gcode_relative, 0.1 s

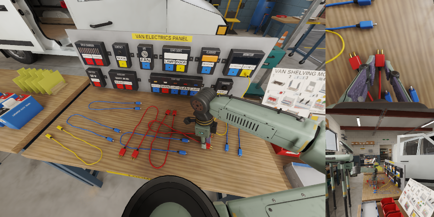R 532 -142 24, -9 -24 -97, -94 33 0, 22. Base. Head 8 46. Camera 236 12 531, 69 10 -72, 15 -99 0

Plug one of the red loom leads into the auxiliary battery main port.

G91 G1 X-0.3 Y1.0 Z13.7 A0.0 B0.0 C0.0 S0.3
